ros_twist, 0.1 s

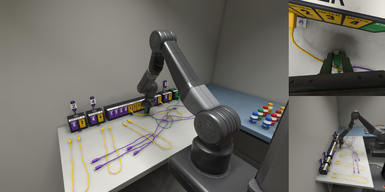R 636 -64 20, 19 6 -98, 29 -96 0, 21. Base. Camera -173 452 585, 78 -48 -40, -53 -85 -2

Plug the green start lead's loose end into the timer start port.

twist: {linear: {x: -0.057, y: -0.014, z: -0.005}, angular: {x: 0.00, y: 0.00, z: 0.00}}
gripper: {position: 0.021}
cmd_vel: {linear: {x: 0.000, y: 0.000}, angular: {z: 0.00}}
